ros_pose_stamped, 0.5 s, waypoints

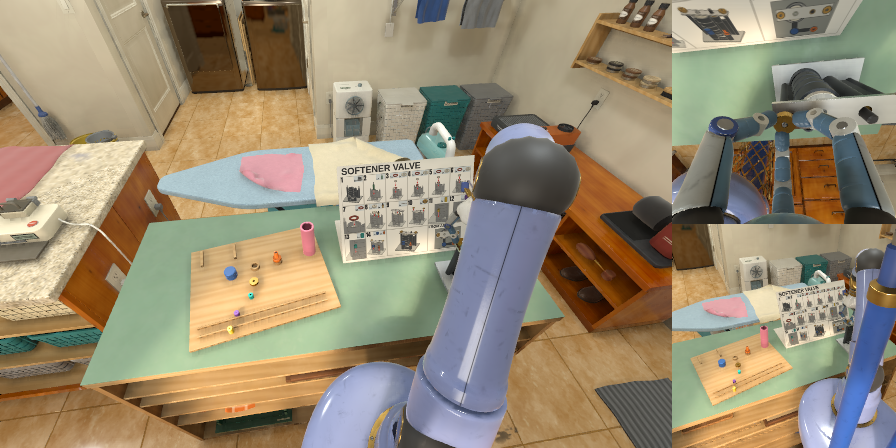R 475 -262 160, -1 1 -100, -57 -82 0, 18, tips 0 -17 145, 16 11 144, -14 6 144. Base. Camera 19 142 750, 69 -9 -72, -13 -99 0
pose: {position: {x: 0.4746, y: -0.2620, z: 0.1605}, orientation: {x: -0.955, y: 0.297, z: 0.004, w: 0.002}}
gripper: {position: 0.0182}
thumb: {thumb_x: 0.0000, thumb_y: -0.0173, thumb_z: 0.1449}
index: {index_x: 0.0155, index_y: 0.0106, index_z: 0.1442}
middle: {middle_x: -0.0142, middle_y: 0.0056, middle_z: 0.1440}
base: {forward: 0.0000, left: 0.0000, turn_left: 0.000}

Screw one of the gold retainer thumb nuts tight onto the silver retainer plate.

pose: {position: {x: 0.4755, y: -0.2628, z: 0.1604}, orientation: {x: -0.876, y: 0.482, z: 0.003, w: -0.001}}
gripper: {position: 0.0146}
thumb: {thumb_x: 0.0000, thumb_y: 0.0082, thumb_z: 0.1290}
index: {index_x: -0.0141, index_y: -0.0106, index_z: 0.1193}
middle: {middle_x: 0.0181, middle_y: -0.0082, middle_z: 0.1200}
base: {forward: 0.0000, left: -0.0001, turn_left: 0.000}
